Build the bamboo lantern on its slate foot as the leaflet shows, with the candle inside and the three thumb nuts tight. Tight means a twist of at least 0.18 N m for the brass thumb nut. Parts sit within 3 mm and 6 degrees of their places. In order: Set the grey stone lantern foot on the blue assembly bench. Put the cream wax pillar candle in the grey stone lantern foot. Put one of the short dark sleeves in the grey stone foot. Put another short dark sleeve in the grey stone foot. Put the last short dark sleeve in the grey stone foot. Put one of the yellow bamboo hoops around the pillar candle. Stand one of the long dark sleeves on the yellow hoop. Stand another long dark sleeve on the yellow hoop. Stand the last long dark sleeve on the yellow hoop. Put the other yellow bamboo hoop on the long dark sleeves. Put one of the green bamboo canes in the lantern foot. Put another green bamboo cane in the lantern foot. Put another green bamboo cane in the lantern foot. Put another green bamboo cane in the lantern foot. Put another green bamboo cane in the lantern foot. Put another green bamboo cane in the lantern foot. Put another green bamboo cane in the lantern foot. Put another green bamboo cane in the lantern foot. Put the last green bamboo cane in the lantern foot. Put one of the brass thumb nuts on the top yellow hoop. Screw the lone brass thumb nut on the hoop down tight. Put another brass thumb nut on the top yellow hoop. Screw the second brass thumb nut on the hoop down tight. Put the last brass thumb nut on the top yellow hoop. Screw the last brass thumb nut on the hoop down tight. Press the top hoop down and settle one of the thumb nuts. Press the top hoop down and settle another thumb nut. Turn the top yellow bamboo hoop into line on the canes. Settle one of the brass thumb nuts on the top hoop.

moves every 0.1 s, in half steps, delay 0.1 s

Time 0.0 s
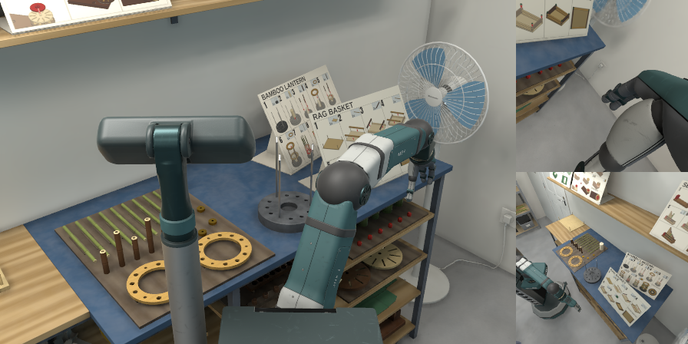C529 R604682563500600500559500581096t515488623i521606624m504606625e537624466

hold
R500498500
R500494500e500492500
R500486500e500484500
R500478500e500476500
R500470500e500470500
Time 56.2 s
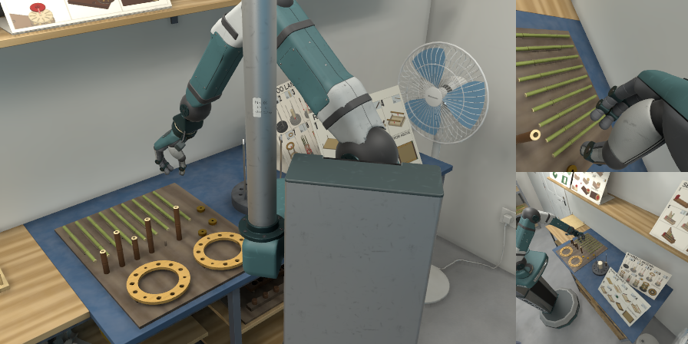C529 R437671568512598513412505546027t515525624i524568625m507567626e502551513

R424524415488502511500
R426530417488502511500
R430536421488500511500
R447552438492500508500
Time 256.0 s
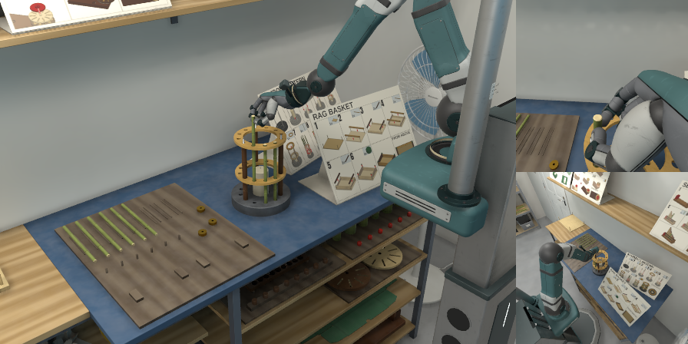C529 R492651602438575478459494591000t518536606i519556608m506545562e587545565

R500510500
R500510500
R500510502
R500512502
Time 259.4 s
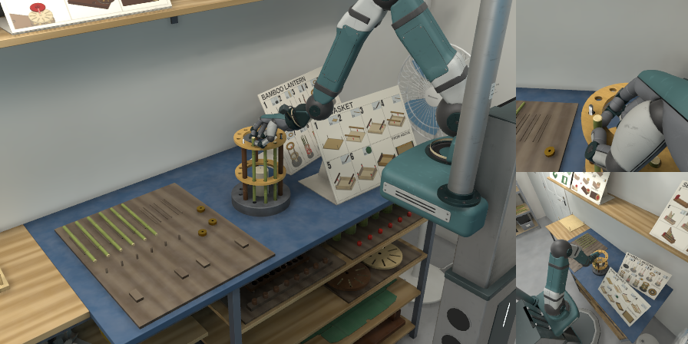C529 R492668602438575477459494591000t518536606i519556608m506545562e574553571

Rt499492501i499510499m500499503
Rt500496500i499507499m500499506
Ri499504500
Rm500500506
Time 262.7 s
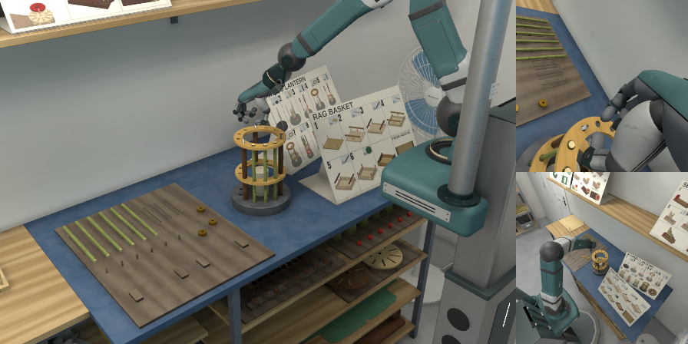C529 R492652602500600500409500541009t518530606i517565608m506544574e584546564

B479500500
B479500500
hold
B498500504
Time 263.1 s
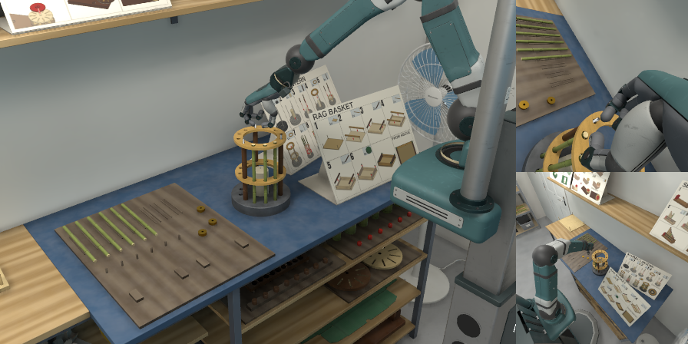C529 R497651595500600500409500541009t518530606i517565608m506544574e588546559

B501500511
B500500518
B500500526
R502498498 B500500533
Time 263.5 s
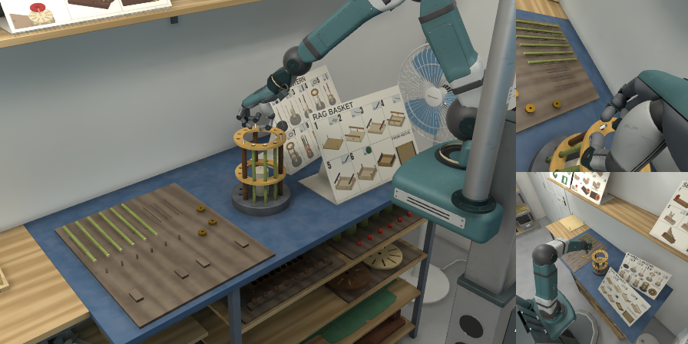C529 R494652591500600500407500538009t518530606i517565608m506544574e588546558

B500500539
R498500500 B500500545
B500500552
B500500558
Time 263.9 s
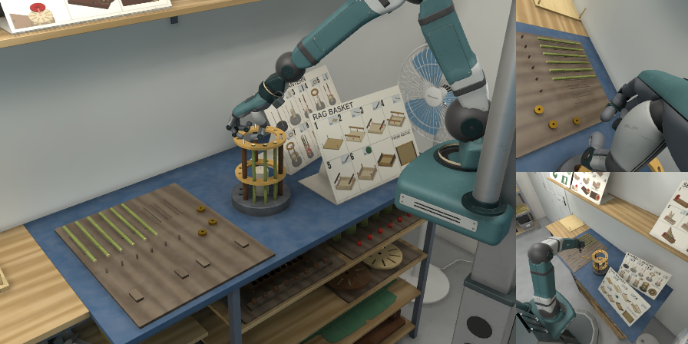C529 R488652574500600500403500526009t518530606i517565608m506544574e586546552

R500500500 B500500563
B500500568
R502500498 B500500572
B500500575
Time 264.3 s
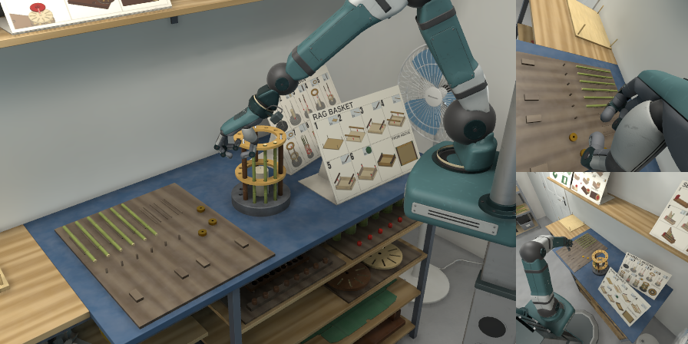C529 R483652545500600500400500507009t518530606i517565608m506544574e583546543

B500500579
B500500582
B500500584
R500500498 B500500585
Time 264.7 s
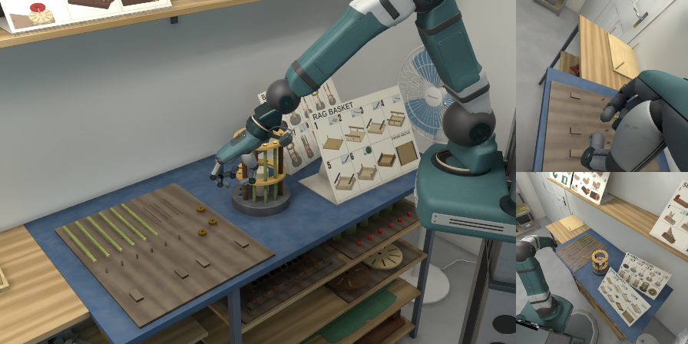C529 R484652509500600500401500484009t518530606i517565608m506544574e581546531

B500500586
B500500586
B500500586
B500500585
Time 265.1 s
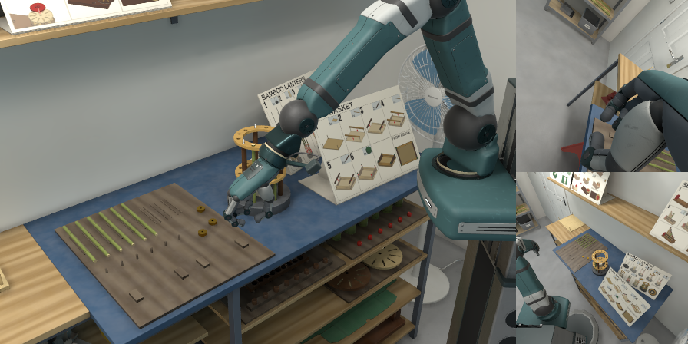C529 R494652472500600500409500459009t518530606i517565608m506544574e583546518

B500500584
B500500581
B500500578
B500500575
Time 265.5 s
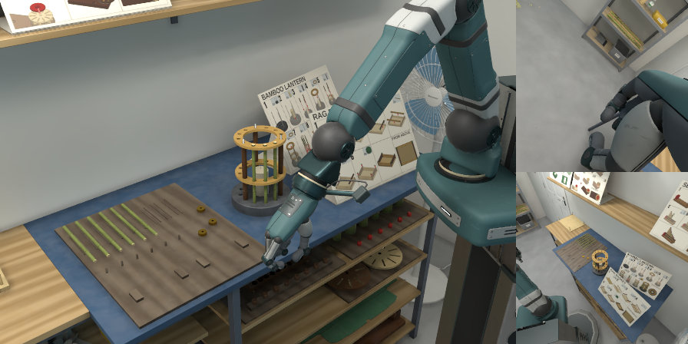C529 R513652440500600500421500438009t518530606i517565608m506544574e588546507

B500500570
B500500566
B500500561
R500500502 B500500555
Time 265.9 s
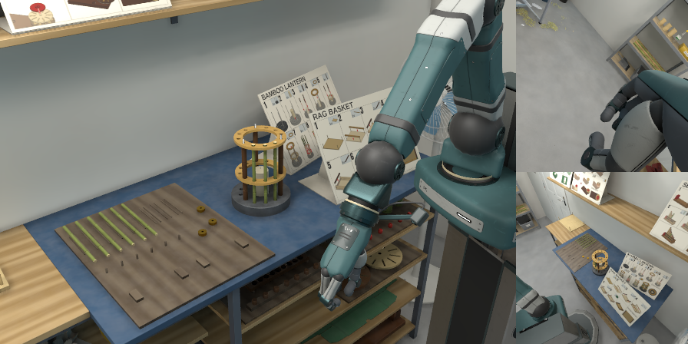C529 R534652418500600500435500424009t518530606i517565608m506544574e594546498

B500500550
B500500543
R500498500 B500500536
R498498500 B500500530
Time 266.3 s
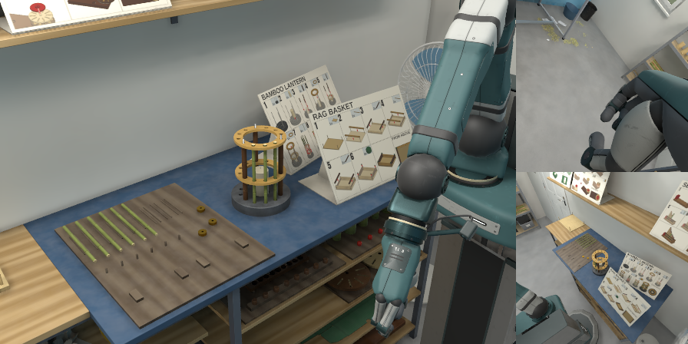C529 R551652405500600500447500415009t518530606i517565608m506544574e600546492

B500500523
B500500516
R498500500 B500500508
B504500503
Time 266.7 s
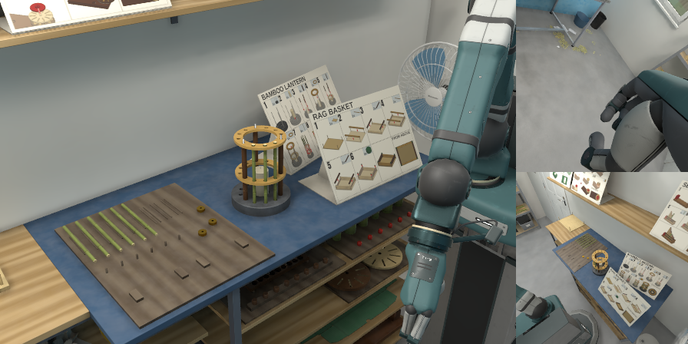C529 R559652400500600500452500412009t518530606i517565608m506544574e603546490

B516500500
B533500499
B546500499
B550500499
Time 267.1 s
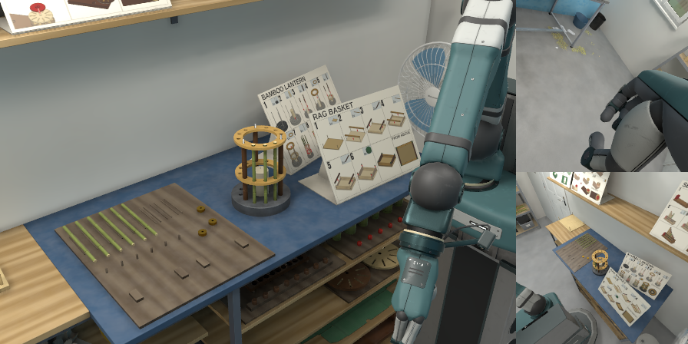C529 R552651395500600500452500412009t518530606i517565608m506544574e597546486

B547500499
R504498504 B537500499
B521500500
B506500498
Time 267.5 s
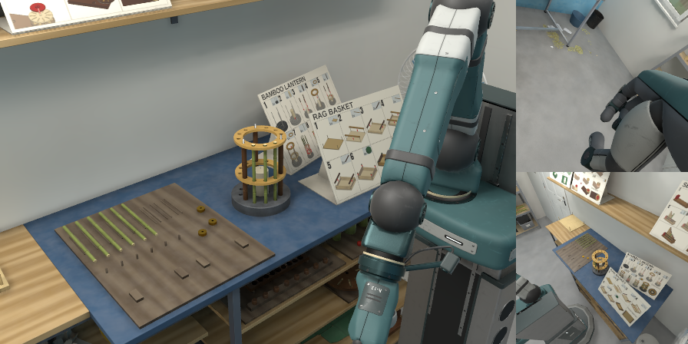C529 R536652384500600500452500412009t518530606i517565608m506544574e582546475

B499500493
B499500487
B500500480
B500500472
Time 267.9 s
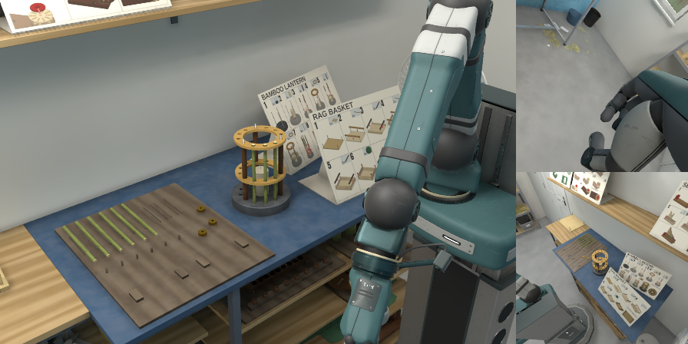C529 R533651387500600500450500413009t518530606i517565608m506544574e580546474

B500500466
B500500460
R498500500 B500500454
B500500448
